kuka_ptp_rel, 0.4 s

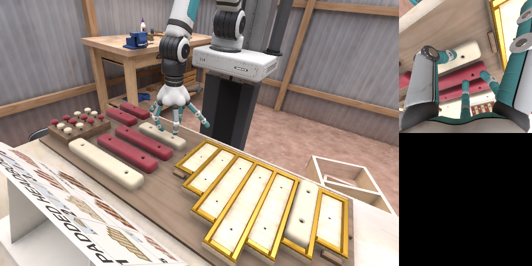R joints -5 28 126 1 26 -6, 472 39 104, 0 0 -100, 98 18 0, 66, tips 0 -41 146, 112 -37 129, 24 33 147, -24 33 147, -113 -37 129. Torso joints 718. Base. Camera 961 424 474, -73 -41 -54, -54 84 9

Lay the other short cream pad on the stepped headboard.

PTP_REL {A1 7.49, A2 2.28, A3 0.34, A4 0.52, A5 -2.64, A6 0.87}
